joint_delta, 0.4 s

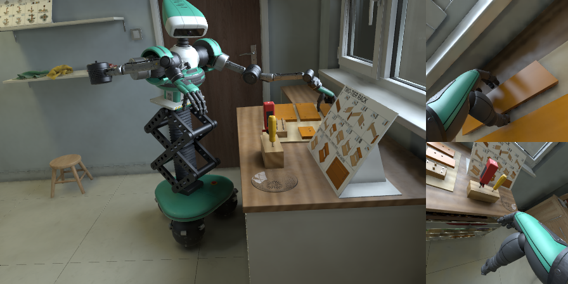R joints 92 105 -74 134 77 -62 34, 424 -360 947, 0 0 -100, 100 0 0, 96, tips 15 -12 123, 21 106 124, 4 106 125, -13 107 122, -28 104 102. L joints 67 22 -14 38 10 -59 23, 729 420 765, -1 1 -100, -88 -47 0, 72, tips 15 -3 124, 24 -90 125, 6 -90 125, -10 -40 66, -21 -39 59. Torso joints 189. Base. Camera 1299 -1329 1291, -59 72 -36, 79 60 -9

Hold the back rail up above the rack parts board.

L500499500497500504500483t500492500i500510500m501509500r500500500l500500500
